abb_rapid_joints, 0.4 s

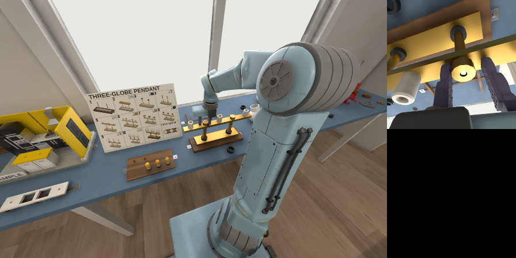R joints 47 12 44 112 -29 70 168, 454 -64 1017, 0 0 -100, 11 99 0, 36. Torso joints 436. Base. Camera 18 158 1429, 69 -23 -69, -32 -95 0
MoveAbsJ [46.9,11.8,43.7,112.0,-28.7,70.2,167.9], vmax, fine, tool0;
g_MoveTo 36.1;
Set_torso [436.5];
Set_base [0.0,0.0,0.0];

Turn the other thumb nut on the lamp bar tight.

MoveAbsJ [47.8,12.5,44.8,111.2,-29.6,70.7,157.4], vmax, fine, tool0;
Set_base [0.0,0.1,0.0];
